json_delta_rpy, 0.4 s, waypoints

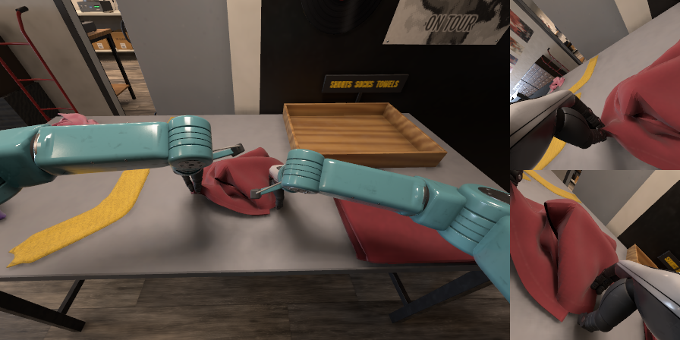R 551 -60 839, 1 0 -100, 100 9 1, 48, tips 15 16 124, 21 79 125, 4 78 125. L 536 154 901, 0 0 -100, -78 -62 0, 0, tips 16 -37 125, 22 -50 126, 5 -47 125. Base. Head 0 43. Camera 189 0 1277, 73 0 -68, 0 -100 0

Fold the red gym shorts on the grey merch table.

{"right": {"position": {"x": 0.0, "y": 0.0, "z": -3.0}, "rotation": {"roll": -0.1, "pitch": 0.3, "yaw": 0.0}, "grip": 0.36, "thumb": {"thumb_x": 0.1, "thumb_y": 7.1, "thumb_z": 0.0}, "index": {"index_x": 0.0, "index_y": -5.6, "index_z": 0.0}, "middle": {"middle_x": 0.0, "middle_y": -8.4, "middle_z": 0.0}}, "left": {"position": {"x": 0.1, "y": 0.2, "z": -0.3}, "thumb": {"thumb_x": 3.9, "thumb_y": -33.9, "thumb_z": -16.5}, "index": {"index_x": -3.6, "index_y": 23.5, "index_z": -11.9}, "middle": {"middle_x": -0.2, "middle_y": 11.1, "middle_z": -6.9}}, "base": {"forward": 0.0, "left": 0.2, "turn_left": 0.0}}
